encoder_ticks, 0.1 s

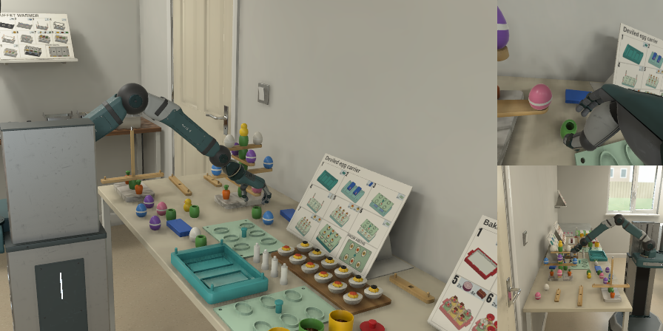R joints 93 46 85 5 37, 51 -711 78, 35 -23 -91, -53 -85 0, 48, tips 15 16 124, 21 78 125, 4 79 125. Torso joints 576. Base. Camera -1670 151 745, 87 -42 -27, -43 -90 3
3110,2575,3017,2103,2472,48,15,16,124,21,78,125,4,79,125,576,0,0,2048

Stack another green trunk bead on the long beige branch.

3113,2581,3007,2105,2478,49,15,15,124,21,78,125,4,78,125,576,0,0,2048
